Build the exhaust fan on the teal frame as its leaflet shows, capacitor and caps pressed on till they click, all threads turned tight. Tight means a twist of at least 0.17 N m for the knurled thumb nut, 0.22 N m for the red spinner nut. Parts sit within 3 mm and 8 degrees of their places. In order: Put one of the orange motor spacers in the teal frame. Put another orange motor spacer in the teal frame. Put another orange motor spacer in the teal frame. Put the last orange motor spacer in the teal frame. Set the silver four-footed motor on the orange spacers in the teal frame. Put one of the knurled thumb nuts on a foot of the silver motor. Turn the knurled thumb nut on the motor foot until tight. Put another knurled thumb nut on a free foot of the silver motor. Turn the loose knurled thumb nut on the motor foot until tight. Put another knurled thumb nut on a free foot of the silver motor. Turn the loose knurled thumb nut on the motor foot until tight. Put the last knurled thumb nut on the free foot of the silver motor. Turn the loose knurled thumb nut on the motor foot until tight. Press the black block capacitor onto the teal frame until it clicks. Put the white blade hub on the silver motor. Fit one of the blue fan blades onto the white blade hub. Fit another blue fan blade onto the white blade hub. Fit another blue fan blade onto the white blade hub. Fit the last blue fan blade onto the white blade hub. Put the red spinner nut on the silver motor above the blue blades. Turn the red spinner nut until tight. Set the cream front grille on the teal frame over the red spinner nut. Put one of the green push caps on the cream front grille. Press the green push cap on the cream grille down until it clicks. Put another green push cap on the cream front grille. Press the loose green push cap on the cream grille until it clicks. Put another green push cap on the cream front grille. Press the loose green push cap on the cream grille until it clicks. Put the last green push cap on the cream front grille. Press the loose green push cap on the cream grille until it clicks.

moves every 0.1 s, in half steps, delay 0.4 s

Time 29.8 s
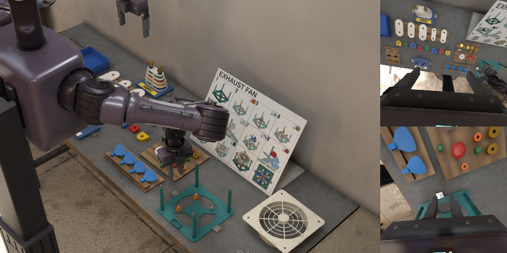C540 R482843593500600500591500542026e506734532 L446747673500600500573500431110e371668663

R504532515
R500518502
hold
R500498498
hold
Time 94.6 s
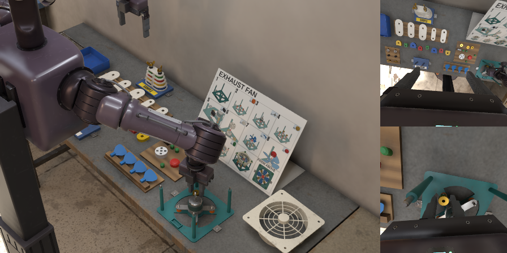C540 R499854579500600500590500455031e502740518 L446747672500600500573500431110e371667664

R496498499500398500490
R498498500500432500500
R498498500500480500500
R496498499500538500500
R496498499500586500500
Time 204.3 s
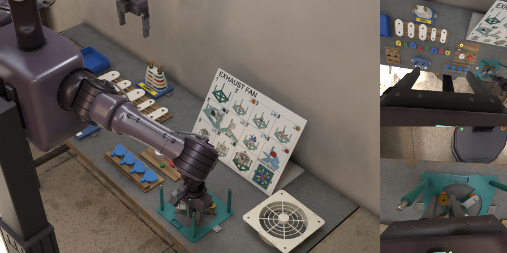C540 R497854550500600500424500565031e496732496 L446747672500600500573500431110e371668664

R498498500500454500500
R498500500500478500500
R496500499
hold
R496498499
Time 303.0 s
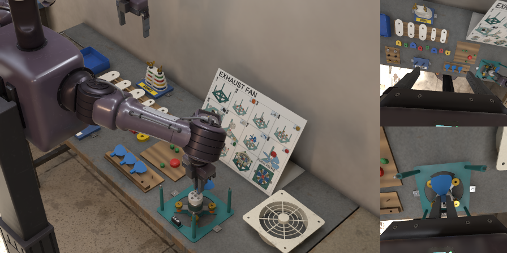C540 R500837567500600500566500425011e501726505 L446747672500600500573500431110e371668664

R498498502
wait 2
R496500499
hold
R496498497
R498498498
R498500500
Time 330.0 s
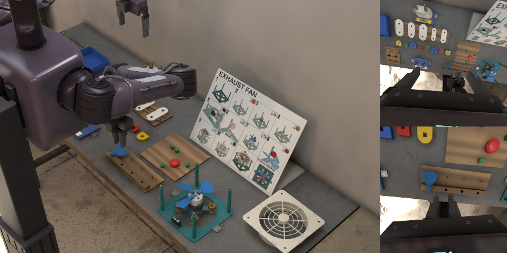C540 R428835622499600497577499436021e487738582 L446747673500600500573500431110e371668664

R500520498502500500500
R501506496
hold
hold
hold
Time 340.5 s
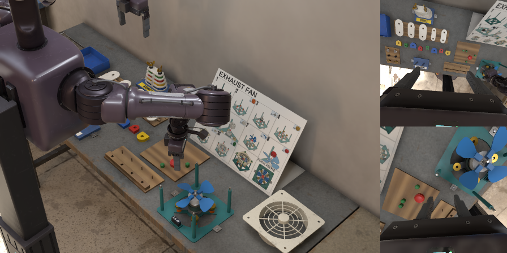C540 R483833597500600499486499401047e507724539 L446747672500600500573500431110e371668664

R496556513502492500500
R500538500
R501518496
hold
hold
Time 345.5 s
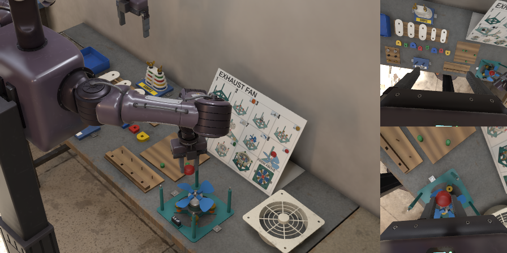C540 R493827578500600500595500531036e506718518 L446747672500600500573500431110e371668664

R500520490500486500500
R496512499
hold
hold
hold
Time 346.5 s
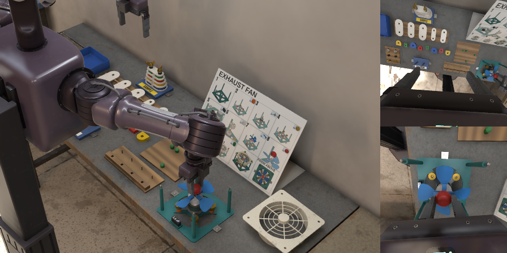C540 R498833564500600500566500575036e501720503 L446747672500600500573500431110e371668663

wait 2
R496500499
R498506502
R498508500
R498508500
hold
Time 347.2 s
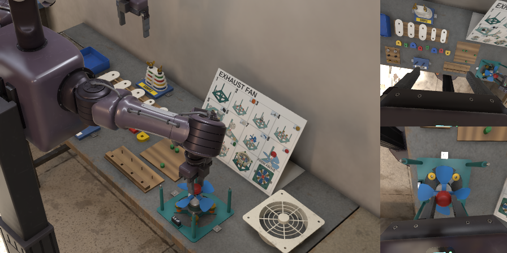C540 R498833564500600500566500575036e501720503 L446747672500600500573500431110e371668663

R498500502
hold
R496498501
hold
R494500497
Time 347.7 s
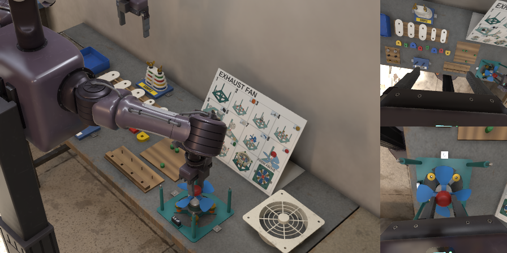C540 R498835564500600500566500575036e502721504 L446747672500600500573500431110e371668663

hold
R498498498
R500498498
R500498500
hold
R498500500
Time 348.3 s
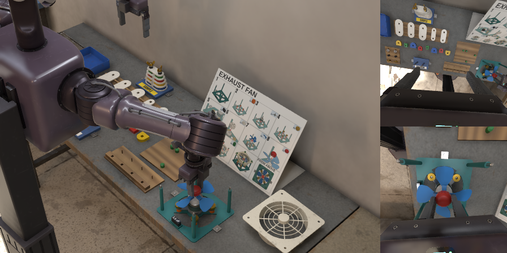C540 R498835564500600500566500575036e502721504 L446747672500600500573500431110e371668663

R496502499
R496504499
R498504500
R498504500
hold
R498500500
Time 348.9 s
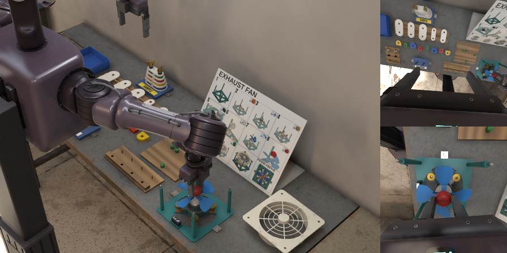C540 R498835564500600500566500575036e502721505 L446747672500600500573500431110e371668663

hold
hold
R498500500500502500500
R498500500500510500500
R498500500500546500500
R498500500500584500500
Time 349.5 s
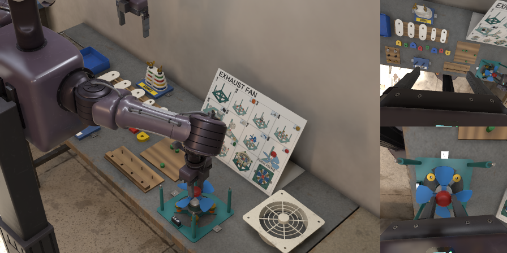C540 R498836564500600500566500575036e502721505 L446747672500600500573500431110e371668663

R498500500500600500500
R498500500500604500500
R500500500500604500500
R500500500500604500500
R500500500500604500500
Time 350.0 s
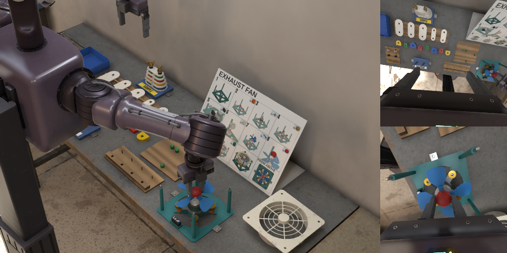C540 R498836564500600500591500541036e502722504 L446747672500600500573500431110e371668663

R500500500500604500500e503500509
R502500500500604500500
R502500500500602500500
R502500500500602500500
R502500498500604500500
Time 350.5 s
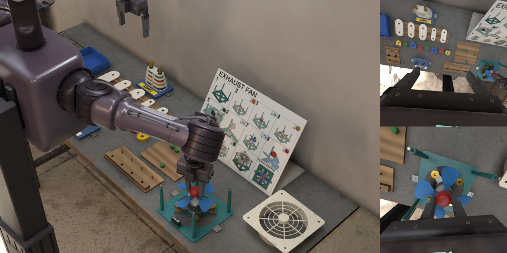C540 R497836564500600500585500447036e501724503 L446747672500600500573500431110e371668663

R502500498500604498500
R502500498500604498500
R502500498500604498500e501502504
R502500498500604500500
R500500498500604500500
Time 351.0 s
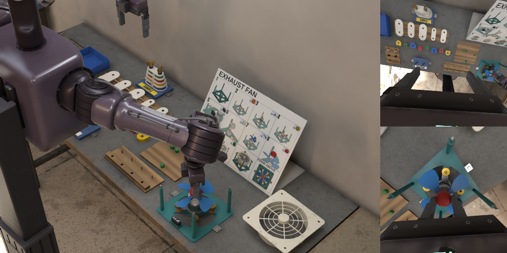C540 R497836565499600500504500400036e501725503 L446747672500600500573500431110e371668664

R500500498500604500500
R500500498500602500500
R500498498498602498500
R500498498498604498500e503500505
R500498500500604500500
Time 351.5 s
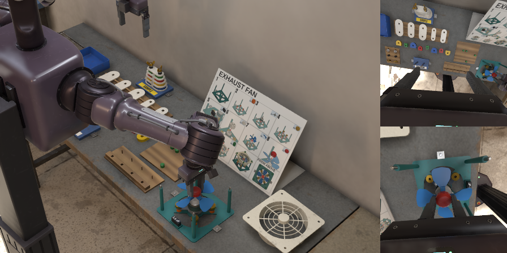C540 R498836565500600500419500441035e500726502 L446747672500600500573500431110e371668664

R500498500500604500500
R500498500500604500500
R500498498500602500500
R500498498500596500510
R500500500500564500500
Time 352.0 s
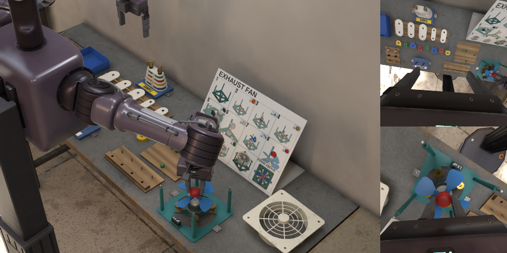C540 R497836564500600500406500534034e500727502 L446747672500600500573500431110e371668664

R500502500500528500500
R500502500500510500500
hold
hold
hold
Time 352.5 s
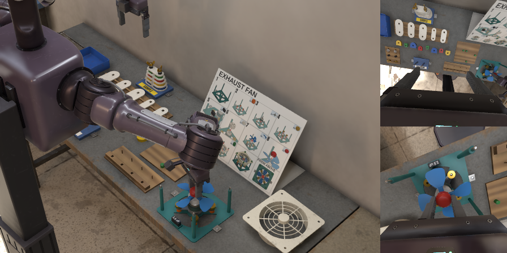C540 R497836565500600500456500590034e499728501 L446747672500600500573500431110e371668664

hold
hold
hold
hold
R498498500500456500500e505496509
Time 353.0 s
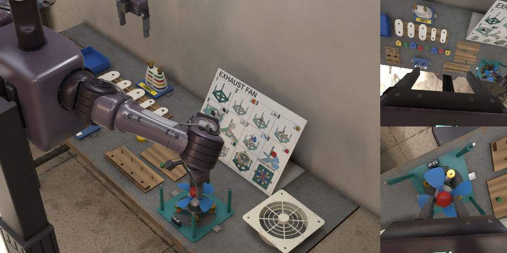C540 R498837565500600500458500591044e499728501 L446747672500600500573500431110e371668664

R496498499500412500500
R496498501500398500500
R496498499500398500500
R498498500500398498500e505494509
R498498500500398498500
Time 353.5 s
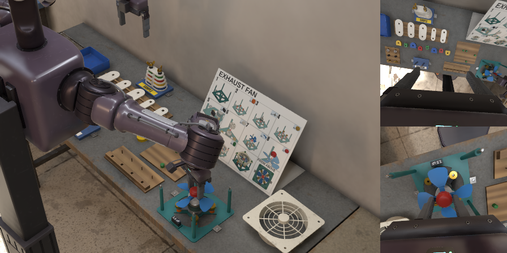C540 R498837565500600500438500579044e500728501 L446747672500600500573500431110e371668664

R498498500500396500500
R496498499500396500500
R496498499500398500500
R498498500500398500500
R498498500500398500500e506494513
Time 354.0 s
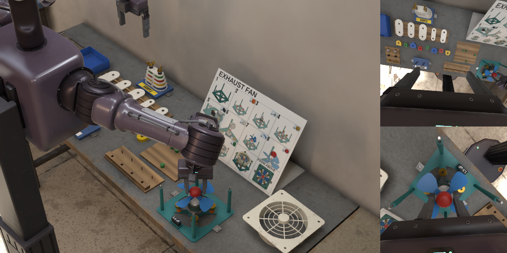C540 R498837565500600500400500494044e500726502 L446747672500600500573500431110e371667664

R496500499500396498500
R498498502500398498500
R496498499500398500500
R498498500500396500500
R498498500500398500500
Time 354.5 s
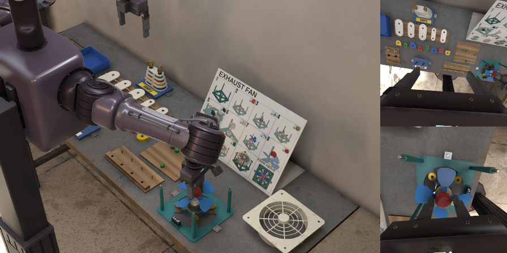C540 R498837564500600500450500413044e501726503 L446747672500600500573500431110e371668664

R498498500500398500500e505494507
R496498499500396500500
R496498501500398500500
R496498499500398500500
R498498500500396500500e505494509
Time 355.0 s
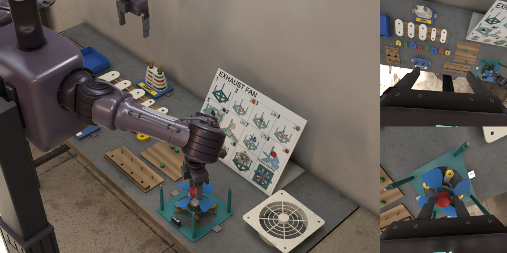C540 R498837565500600500544500410044e501725503 L446747672500600500573500431110e371668664

R498498500500398500500
R498498500502398500500
R496500499500396500500e505494505
R498498500500396498500
R498498500500404500488
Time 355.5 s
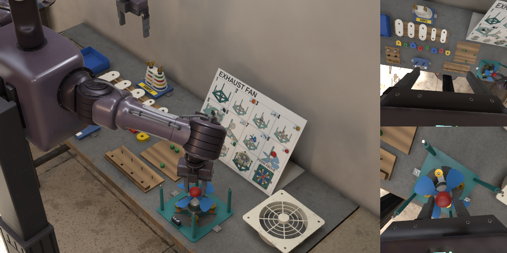C540 R498837565500600500599500487044e501724504 L446747672500600500573500431110e371668664

R496498499500438500500
R496498499500480500500
R496498499500536500500e503498507
R498498500500582500500
R498498500500600500500
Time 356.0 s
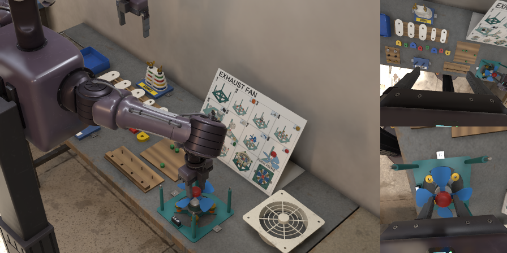C540 R498837565500600500571500571044e502723505 L446747672500600500573500431110e371668664

R498498500500602500493
R498498500500602500504
R498498500500604500500e502502502
R498498500500604500500
R498498500500602500500
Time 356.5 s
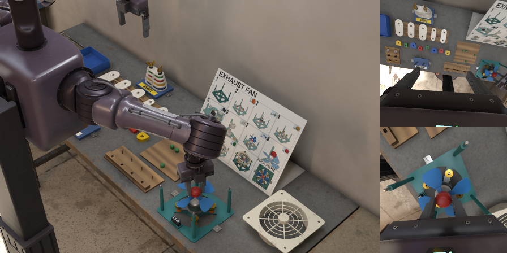C540 R498837565500600500597500524037e502723505 L446747672500600500573500431110e371667664

R498498500500602500500
R498498500500604500500
R498498500500604500500e502502502
R498498500500604500500
R498498500500602500500
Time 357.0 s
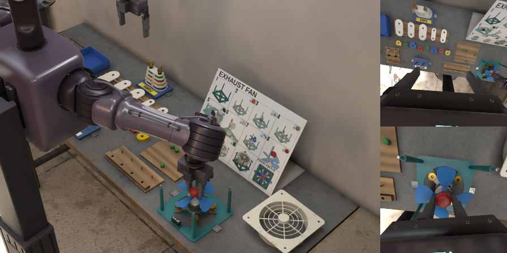C540 R497837565500600500574500432037e501724504 L446747672500600500573500431110e371668664

R498498500500602500500
R498498500500602500500
R498498500500604500500e501502504
R498498500500604500500
R498498500500602500500
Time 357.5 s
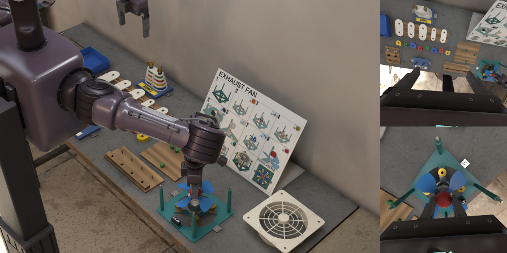C540 R497837565500600500485500401037e501725503 L446747672500600500573500431110e371668663

R498498498500602500500
R498498498500604500500
R498498498500604500500e502500502
R498498498500602500500
R498498498500602500500
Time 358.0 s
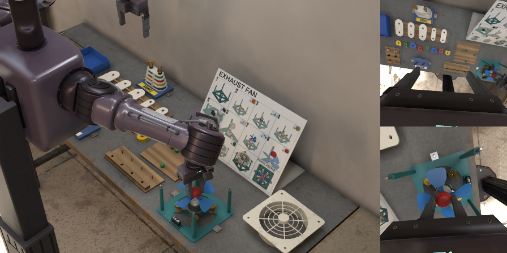C540 R498837565500600500410500457037e500727502 L446747672500600500573500431110e371668664

R498498500500604500500
R498498500500604500500
R498496500500596500510
R498496500500562500508e503498507
R498496500500528500500
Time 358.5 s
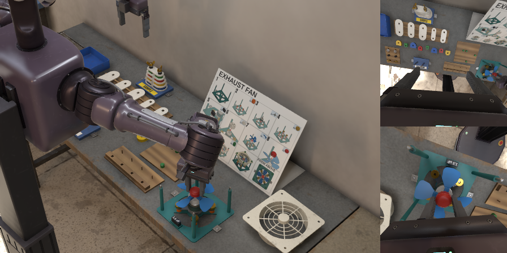C540 R498837565500600500414500552037e500727502 L446747672500600500573500431110e371668663

hold
hold
hold
hold
hold
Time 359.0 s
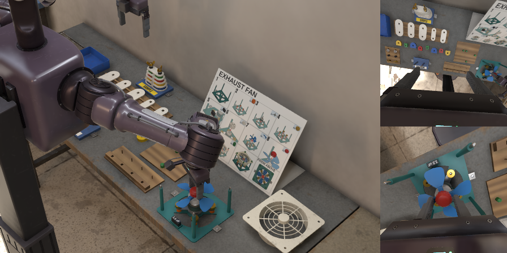C540 R498837565500600500458500591047e500728501 L446747672500600500573500431110e371668664

R496500499500456500500
R496498499500412500500
R498498500500398500500
R498498500500398500500
R496498499500398500500
R496498499500398498500e505494509
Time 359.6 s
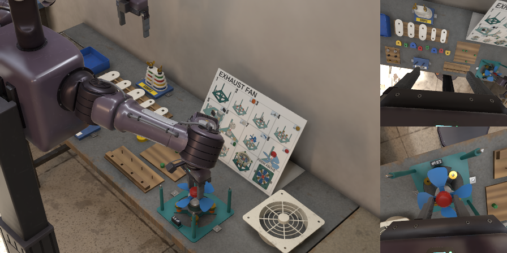C540 R498837565500600500438500579045e500728501 L446747672500600500573500431110e371668664

R496498499500398498500
R498498500500398500500
R496500499500396500500
R498498500500396498500
R498498500500398498500e504496511
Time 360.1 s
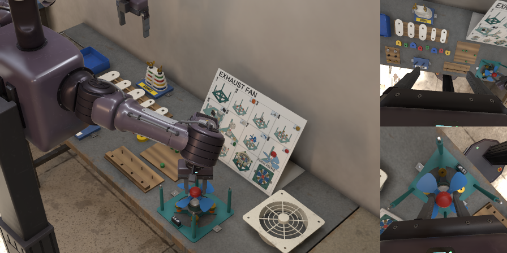C540 R498837565500600500400500493045e500727502 L446747672500600500573500431110e371668664

R496498499500398500500
R498498502500396500500
R498498500500396500500
R498498500500398500500
R496498499500398498500e505494509
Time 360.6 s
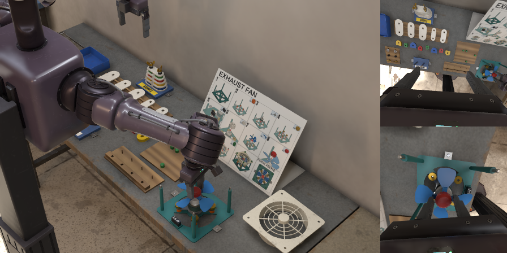C540 R498837565500600500450500414045e500726502 L446747672500600500573500431110e371668664

R496498499500398498500
R498498500500398500500
R498498500500398500500
R498498500500396500500
R496498499500396500500e506492513
